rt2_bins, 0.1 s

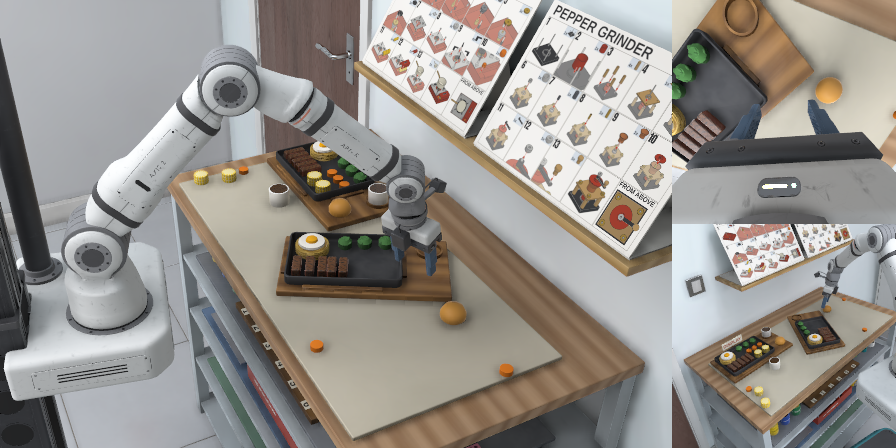R 667 -45 966, 19 14 -97, 59 -81 0, 67. Base. Camera 181 -1333 1968, 20 81 -55, 97 -24 0

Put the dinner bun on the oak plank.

0 137 112 122 131 125 126 99 128 128 128
